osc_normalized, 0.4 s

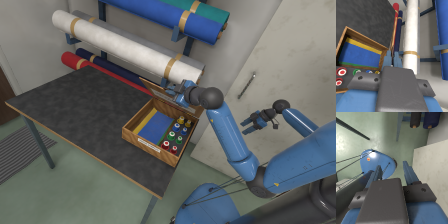R 259 -200 146, 30 19 -93, 54 -84 0, 60. L 569 205 359, 85 -17 -50, 25 -70 66, 8. Base. Camera 238 676 753, 41 -62 -67, -69 -69 22

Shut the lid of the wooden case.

[0.000, 0.000, 0.000, 0.000, 0.000, 0.000, -0.27, -0.084, 0.238, -0.270, -0.256, -0.087, -0.008, 0.85, 0.000, 0.000, 0.000]
